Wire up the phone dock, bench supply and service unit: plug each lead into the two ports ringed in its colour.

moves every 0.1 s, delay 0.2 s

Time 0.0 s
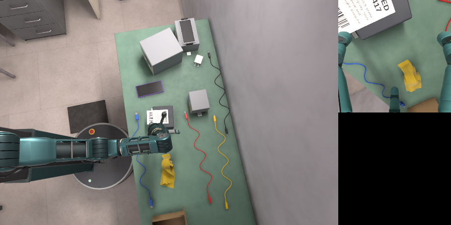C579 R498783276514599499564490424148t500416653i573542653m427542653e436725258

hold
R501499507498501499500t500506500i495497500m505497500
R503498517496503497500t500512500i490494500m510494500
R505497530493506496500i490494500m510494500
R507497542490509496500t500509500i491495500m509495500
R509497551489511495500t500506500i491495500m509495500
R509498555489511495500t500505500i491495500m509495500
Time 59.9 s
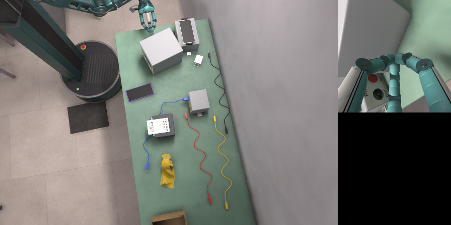C579 R484795431518556419487583555000t500492652i507504653m493504653e409781461

R510506497
hold
hold
hold
R502502495
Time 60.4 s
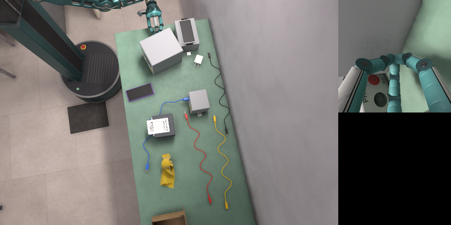C579 R492799428517554418489584553000t500492652i507504653m493504653e419771462

R503504489
R503505485501500500500
R503504485
R503503487
R502502489
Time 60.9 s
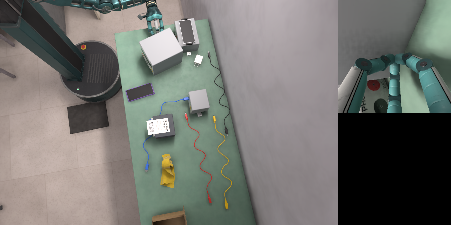C579 R493801424517555418489584554000t500492652i507504653m493504653e420772460

R502501491
R502501490t500517489i477487483m522487482
R503501488t500529477i462478462m537479461
R503501487t500535467i457475445m542476444
R503501487t500535469i457475447m542476446
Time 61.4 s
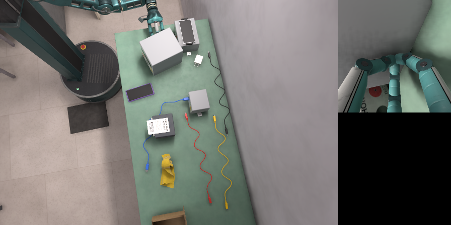C579 R494801420518555418489584554000t500495650i506504652m494504652e420772458

R503501487500501500500m542475447
hold
Rt500535470m543475448
Rm543475447
R502501486
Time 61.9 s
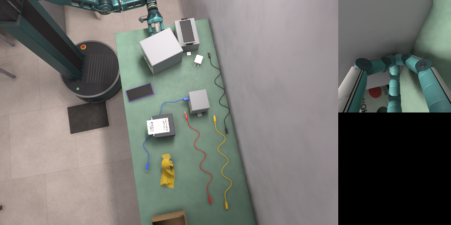C579 R494801420517555418488584554000t500496649i505503651m494503651e419773457

R502501485t500536470m544475447
hold
Rm545474447
hold
hold
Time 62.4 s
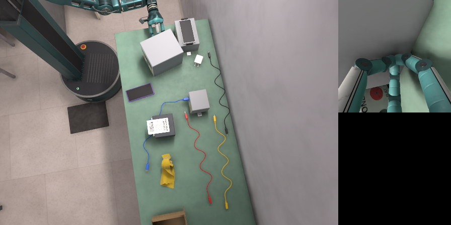C579 R495801418517555418488583554000t500496650i505503651m494503651e420773456

R501501486
R502502482
R503502478
R503502475
R504502472
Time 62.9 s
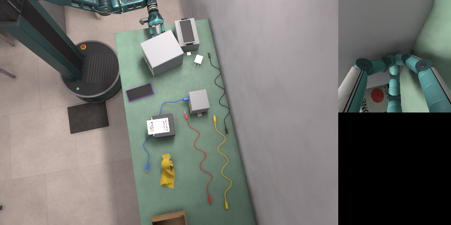C579 R495801417518555419488583554000t500496650i506503651m495503652e420773455

R504502468
R504502465
R502502464
R501502464
R501502464
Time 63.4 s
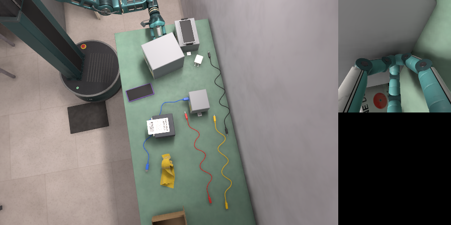C579 R497801413518555418488584553000t500496650i506503651m494503652e420774451

R500502467
hold
hold
hold
R497502483
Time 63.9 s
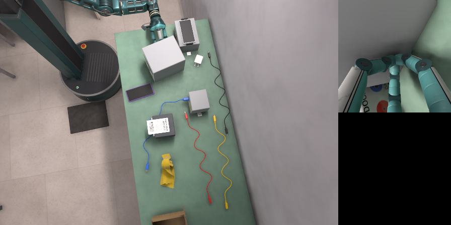C579 R498801409519555419488583554000t500496650i506503651m494503652e420775447

R497502487
R497502490
R496502493
R496502496
R496502500m545474446
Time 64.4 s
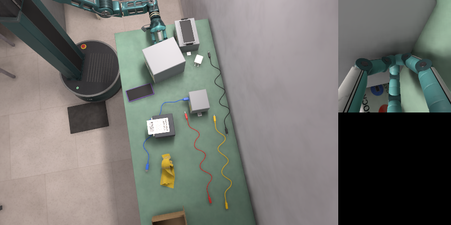C579 R498801407519555419489583554000t500496650i506503651m494503652e420774448

R497502504499501501500
R498501508
R499500512
R500499514t500537469m544474445
R499499510
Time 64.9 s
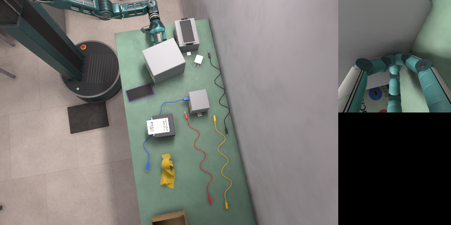C579 R497801406517556419489583555000t500495650i505503652m495503652e421773451

R499499504
R499500502
R499500504
R498500505
R497500503t500533474i461477456m541476453
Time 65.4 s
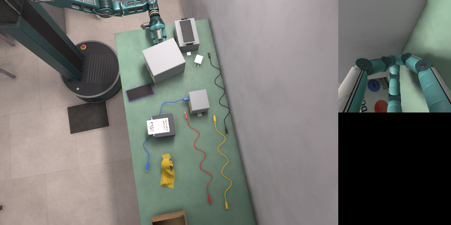C579 R497801410517555418489583554000t500495650i505503652m495503652e422772453

R495500500t500528479i466480465m536479463
R495500497t500522485i471483474m530482472
R495501497t500516489i478487482m524486480
R495500498t500510493i485492489m516491488
R495500498t500504498i494496496m508495495
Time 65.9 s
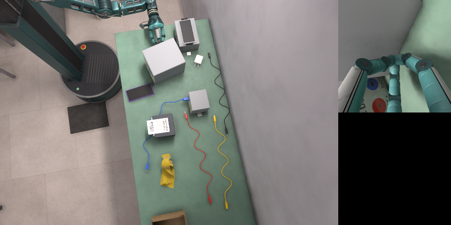C579 R495801411517555418489583554000t500495650i506503652m495503653e420774453

R496500498t500500499i499499499m503498498
hold
R499500499t500500499m503498498
hold
hold
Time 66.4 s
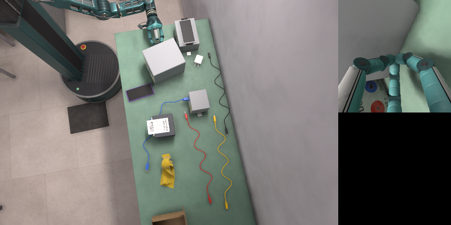C579 R493801411517555418489583554000t500492651i508504652m493504653e417776453

R500500499t500497501i500500501m499500501
R500500498 B500500502
R500500497500501500500i499500501 B500500503
R499500498i498499500m501499500 B501500506
R499500497m502499499 B501500508
R499501496500501500500t500499501i498499499 B501500510
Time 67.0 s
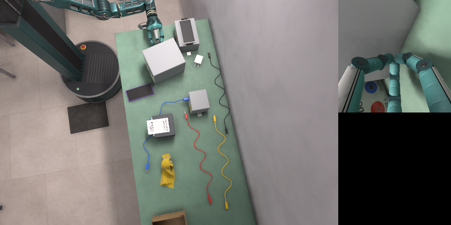C579 R493801410517555418489584554003t500489651i508505654m492505654e417776452

R498500493t500511493i480489485m520488485 B500500510
R498499491500502500500t500526481i464479464m536479464 B501500512
R497500489500502500500t500535470i457475445m543475445 B501500513
R498500487500502500500t500528477i462478455m538478455 B501500515
R497501486500502500500t500521484i467481466m533481466 B501500516
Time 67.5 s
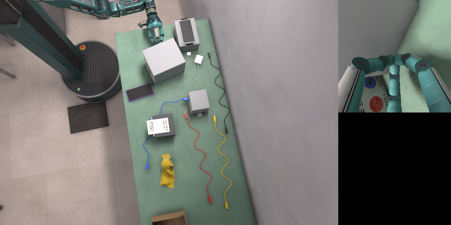C579 R493801413518555418488584554000t500493649i505503652m495503652e417777454

R496499485500503500500t500515489i473484474m527484474 B501500517
R496500483500503500500t500509493i480488482m520488482 B501500518
R496500482500503500500t500503497i487493490m513493490 B501500520
R496500481500504500500t500497500i495497496m505497496 B502500521
R496500479500504500500t500494503i501500500m499500500 B502500522
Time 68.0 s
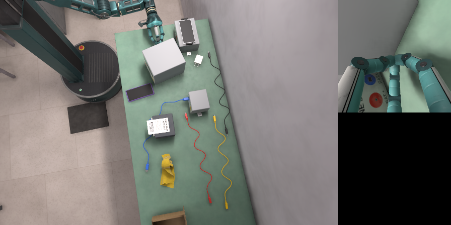C579 R493801415519555419487583554000t500493648i505503651m495503651e416778455

R496500478500504500500t500495502 B501500522
R495500477500504500500 B501500523
R495499476500505500500t500514492i482489485m519489485 B502500523
R495500475500505500500t500529480i467481464m533481464 B502500524
R496500475500505500500t500534473i462478450m538478450 B501500524
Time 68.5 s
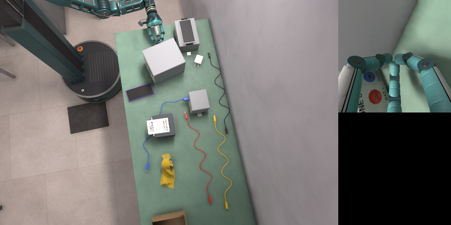C579 R494801416520555419487583554003t500487650i507504651m493504651e416779456

R495500475499504500500t500526480i466481460m534481460 B501500524
R494499474499504500500t500519486i472484470m528484470 B502500524
R494500474500505500500t500513491i477487479m523487479 B502500525
R496501475500505500500t500508494i483490486m517490486 B502500525
R496501474500505500500t500502498i490494493m510494493 B501500525
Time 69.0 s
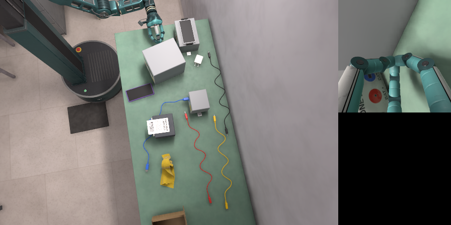C579 R494801417520555419486584553000t500494647i505503648m495503648e415780458

R495500474500505500500t500496501i497498499m503498499 B501500524
R494499474500505500500t500493503i502501502m498501502 B502500523
R495499473500505500500 B502500521
R496500474500505500500t500503499i493496495m508496495 B501500520
R496500475500505500500t500521487i474485476m526485476 B500500519
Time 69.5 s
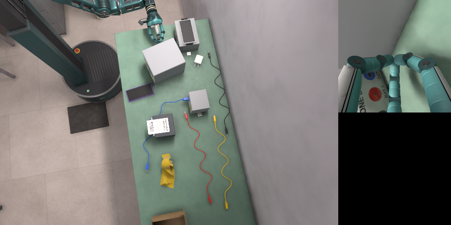C579 R494801417520555419486583553002t500488648i507504650m493504650e416780459

R495500475500504500500t500534475i463479455m537479454 B499499518
R495500475500504500500t500529478i465480457m535480456 B499499516
R495500477500504500500t500522484i469482467m531482467 B499499514
R497500478500504500500t500516489i475485477m526485476 B500498513
R497500480500504500500t500510493i480489484m520488484 B500498512
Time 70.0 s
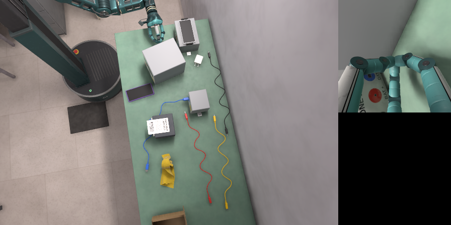C579 R494801416520555419487583554000t500494646i505503647m495503648e415781460

R497499482499503500500t500505497i487492491m514492491 B500498511
R497499484499503500500t500499500i493496497m507496496 B501498512
R497500488500502500500t500493503i501501502m499501501 B502498512
R498500491500502500500t500493503i501501502m499501502 B503498512
R499501493500502500500 B503498512
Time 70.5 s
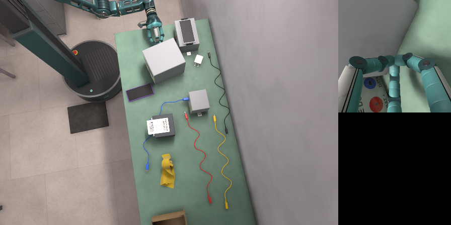C579 R493801412518555418488584553000t500491647i506504649m494503649e415781459

R499500493t500513493i483490486m518490486 B503498510
R499500493500501500500t500529481i467481465m533481465 B502498507
R498500492500501500500t500535473i462478451m538478450 B501498504
R498500493500502500500t500525481i467481462m533481461
R499500494t500519486i472484471m528484470
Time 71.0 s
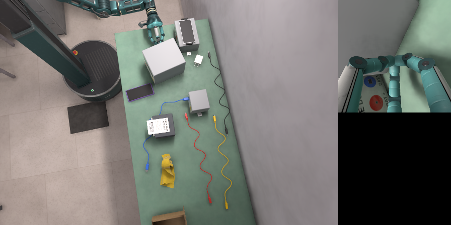C579 R493801413518555418487584554000t500493646i505503648m495503648e415781459

R500499495t500513491i477487480m523487479
R500499497t500507495i483490487m517490486
R499500499t500502498i490494493m511494493
Rt500496502i497498499m503498499
Rt500492503i502501502m499501502
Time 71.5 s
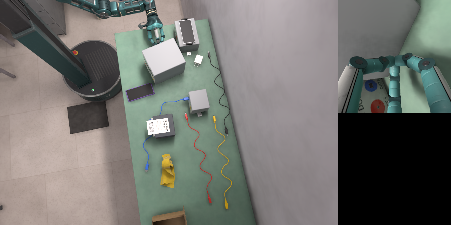C579 R493801411517555418488584554000t500493646i505503648m495503648e416781458

hold
Rt500499501i498499499m502499499
Rt500518491i479488483m521488482
R500500499t500532479i465480462m535480461 B500500500
R500500495t500533474i463479452m537479451
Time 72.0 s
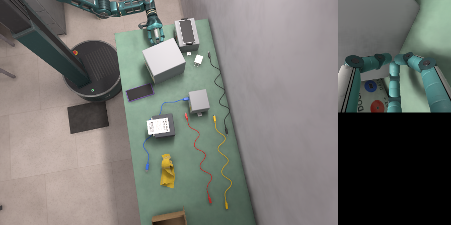C579 R493801411517555418488584554003t500486649i507504650m493504650e416781458

R501500490500501500500t500525480i467481461m534481461
R501500486t500519485i471483471m529483470
R501499485t500514490i477487480m524486479
R501499486t500508494i483490487m518490486
R501499487500501499500t500502498i489494493m511494493
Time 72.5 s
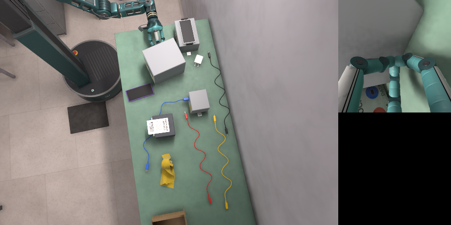C579 R493801406516555418489584554000t500494646i505503647m495503648e416781457

R501500488t500496501i496498499m504498498
R501500488t500492504i501501502m499501502
R502500484t500505498i485491490m515491490
R503499480499501500500t500519488i468481469m531482471
R504499476t500528479i459476451m540477454
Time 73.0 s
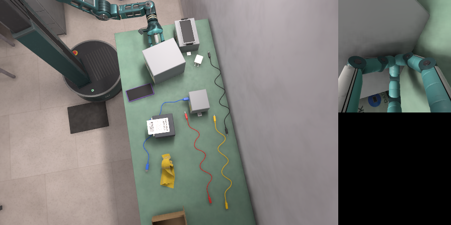C579 R493801402517555418489584554000t500493645i507504650m494503648e416781454

R504499473t500528479i460477453
R504498473i460477453m540477456
R503498474t500528479i459477453m541477456
R504498475
R504498477i459476452m541476456
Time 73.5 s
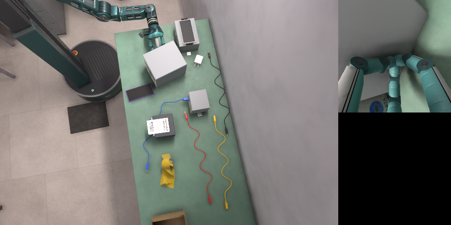C579 R494801397516555418489584554000t500495645i505503649m495503647e417781452

R504498480i459476451m541476455
Rt500529478i458476450m542476454
R503498487
hold
Rt500530477
